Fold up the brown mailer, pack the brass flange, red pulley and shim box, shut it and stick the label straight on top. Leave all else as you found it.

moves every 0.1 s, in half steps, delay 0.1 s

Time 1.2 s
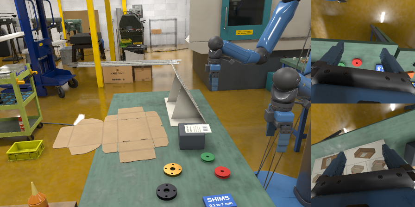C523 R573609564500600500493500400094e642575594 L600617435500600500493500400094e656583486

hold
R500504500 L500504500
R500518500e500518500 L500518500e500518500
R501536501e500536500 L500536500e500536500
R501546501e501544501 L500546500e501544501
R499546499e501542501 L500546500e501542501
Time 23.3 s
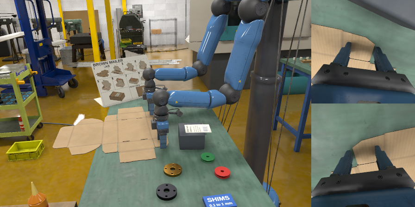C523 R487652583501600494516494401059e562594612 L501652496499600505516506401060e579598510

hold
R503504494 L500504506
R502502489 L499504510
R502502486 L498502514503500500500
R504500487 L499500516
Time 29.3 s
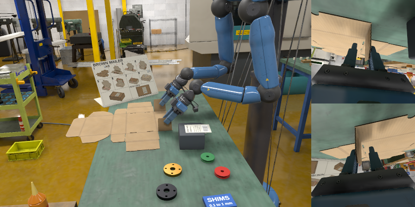C523 R500639587430571493509499400031e610597633 L506640528430571494509501400032e623596505

R503500500497498541500 L501500501496500540500
R501502499498498526473 L502500504498502526474
R499502499498500511500 L499500501499502513500
R499502499499500504500
L500502500
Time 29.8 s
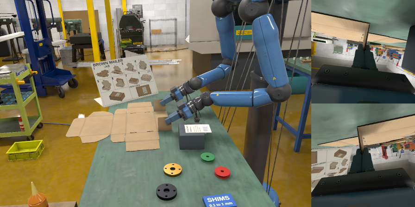C523 R501639588411546492509500400002e615595640 L506639527411545492509500400003e629593499

hold
hold
R493500502500502492500 L494500500503498491500
R487496502501502482500 L489496500504498481500
R482492502502502469500 L482494499503498470500
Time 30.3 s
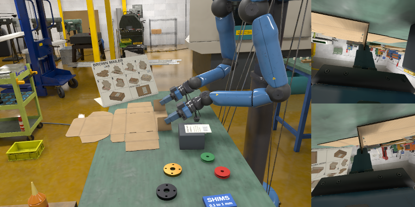C523 R500638588414551492509500400002e614595638 L505639527414551492510500400002e627594500

R476490499503502459500 L477492498504500457500
R470492500505502445500 L470492497505500445500
R466492498506500435500 L466494498506500435500
R465498497506500429500 L463498498507500428500
R465502497507500428500 L463504498507500425500
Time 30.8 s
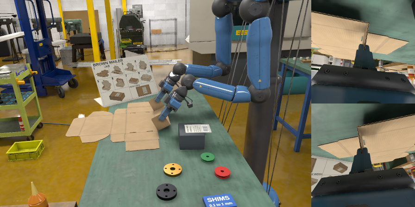C523 R492635588451587495509499400002e592600622 L498635527451587495509500400002e603600513

R467510497507500428500 L466510501506500426500
R470514500506502429500 L469516501507498430500
R479518502505502436500 L476520502508498436500
R489520503505502445500 L486520503505498447500
R503516506504500466500 L500518506503498470500
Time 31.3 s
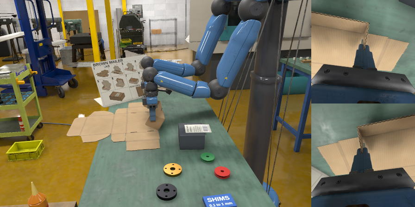C523 R485636587506600500508499400002e559593611 L490636526506600500508500400002e567595517

R519512506501502487500 L513512507503498494500
R541506511499502513500 L537506513501498517500
R563502515497502533500 L557502518497500533500
R578500518496504545500 L571500520496500545500
R584502518496504554500 L577502520496500554500
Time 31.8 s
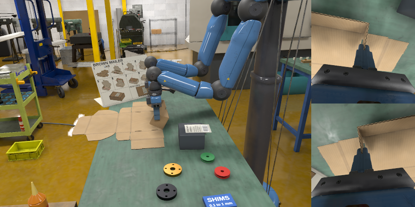C523 R496636591494600499507500400002e572598615 L500636530493600499507500400002e580598517

R584504518496504557500 L577504520496500557500
R584506518496504557524 L577506520498500555524
R561506513496504540500 L556506514499500540500
R528506505496502516500 L527506506501500517500
R501504501499502501500
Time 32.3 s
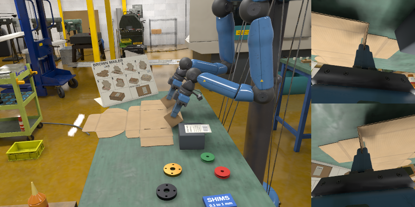C523 R513635594454589497505500400002e609598630 L517635534454589497505499400002e615598507

R494504500
hold
hold
hold
L500500500
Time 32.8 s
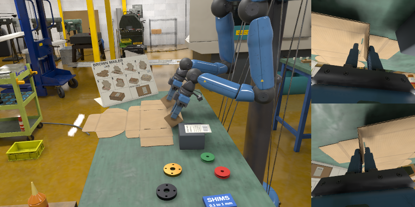C523 R513636594455589497505500400026e610598631 L516636534455589497505500400026e616598506

hold
hold
R497474500 L499474499
R497434500 L497434497500500500503
R472424512500500494503 L473426485501500493500
